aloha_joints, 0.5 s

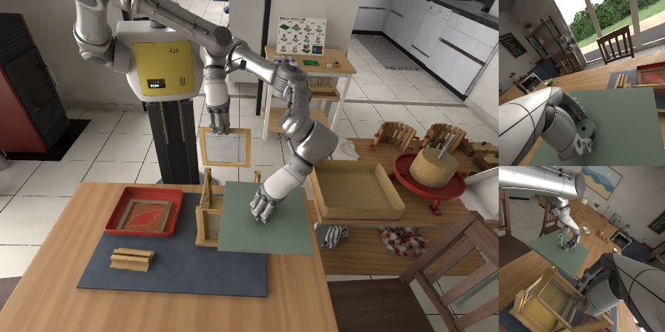R joints 134 21 -106 90 -83 66 -73, 545 141 375, 3 5 -100, 97 -23 2, 1, tips 17 40 134, 25 59 135, 7 57 135, -11 55 131. L joints 79 43 -58 56 110 -70 -40, 806 198 277, -6 -9 -99, -42 90 -5, 33, tips 15 -26 134, 25 -75 135, 7 -75 135, -11 -71 131. Torso joints 718. Base. Camera 1247 -18 859, -71 25 -66, 29 95 6
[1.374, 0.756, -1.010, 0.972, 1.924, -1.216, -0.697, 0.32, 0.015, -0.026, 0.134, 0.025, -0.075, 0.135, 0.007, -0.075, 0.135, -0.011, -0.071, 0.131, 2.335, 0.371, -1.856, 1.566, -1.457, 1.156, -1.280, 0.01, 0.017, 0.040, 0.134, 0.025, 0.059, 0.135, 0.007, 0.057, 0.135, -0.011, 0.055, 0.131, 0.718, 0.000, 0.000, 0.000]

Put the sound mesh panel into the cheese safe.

[1.375, 0.757, -1.010, 0.976, 1.924, -1.216, -0.694, 0.18, 0.010, -0.049, 0.127, 0.023, -0.061, 0.131, 0.007, -0.068, 0.132, -0.011, -0.071, 0.131, 2.315, 0.289, -1.845, 1.474, -1.457, 1.161, -1.282, 0.00, 0.018, 0.054, 0.129, 0.024, 0.051, 0.132, 0.006, 0.055, 0.134, -0.011, 0.052, 0.130, 0.718, 0.000, 0.000, 0.000]
